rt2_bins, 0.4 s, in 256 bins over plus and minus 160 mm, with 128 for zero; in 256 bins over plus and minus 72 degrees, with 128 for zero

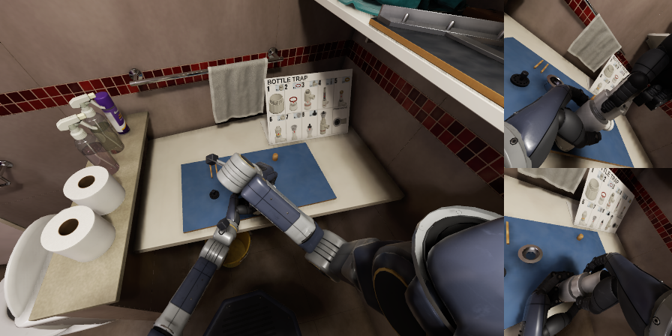R 447 -124 958, -4 -1 -100, 70 -71 -2, 46, tips 15 16 125, 24 77 126, 5 76 125, -10 43 56, -22 42 51. L 451 -125 896, 25 -96 -14, -97 -25 0, 51, tips 16 -10 124, 24 -75 125, 6 -76 125, -10 -43 56, -22 -42 51. Base. Head -14 52. Camera 105 -19 1520, 60 -15 -79, -24 -97 0

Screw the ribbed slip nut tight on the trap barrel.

0 128 129 127 129 128 188 95 128 120 128 128 135 128 128 136 128 128 127 130 128 128 128 128 128 128 128 128 128 160 128 128 128 128 128 128 128 128 128 128 128 128 128 128 128 128 128 128 128 128
